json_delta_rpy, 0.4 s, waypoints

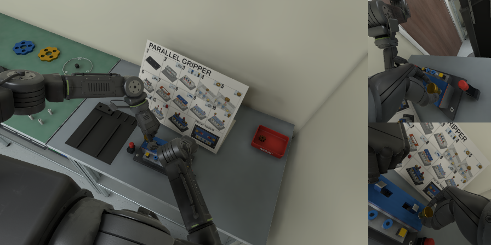R 443 -198 97, -1 1 -100, 97 -24 -1, 13, tips 10 22 105, 12 58 106, 6 37 57, -8 33 51, -18 33 46. L 466 -57 97, 1 -1 -100, 61 79 0, 12, tips 14 -23 105, 13 -59 106, 6 -37 55, -8 -34 50, -18 -33 45. Base. Camera 70 -265 876, 53 11 -84, 28 -96 6

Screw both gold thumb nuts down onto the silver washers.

{"right": {"position": {"x": -0.5, "y": 0.0, "z": 1.3}, "rotation": {"roll": 0.2, "pitch": 2.0, "yaw": 46.1}, "grip": 0.23, "thumb": {"thumb_x": 0.2, "thumb_y": -3.0, "thumb_z": 0.0}, "index": {"index_x": 0.1, "index_y": 3.5, "index_z": 0.0}, "middle": {"middle_x": 0.0, "middle_y": 0.1, "middle_z": 0.8}, "ring": {"ring_x": -0.2, "ring_y": 0.3, "ring_z": -0.2}, "little": {"little_x": 0.2, "little_y": 0.0, "little_z": 0.2}}, "left": {"position": {"x": -1.8, "y": 1.1, "z": 0.3}, "rotation": {"roll": -1.0, "pitch": 1.1, "yaw": 46.0}, "grip": 0.20, "thumb": {"thumb_x": 0.0, "thumb_y": 2.5, "thumb_z": 0.0}, "index": {"index_x": -0.1, "index_y": -2.5, "index_z": -0.4}, "middle": {"middle_x": 0.0, "middle_y": 0.0, "middle_z": 0.2}, "ring": {"ring_x": -0.1, "ring_y": -0.2, "ring_z": -0.5}, "little": {"little_x": 0.3, "little_y": -0.2, "little_z": -0.5}}}
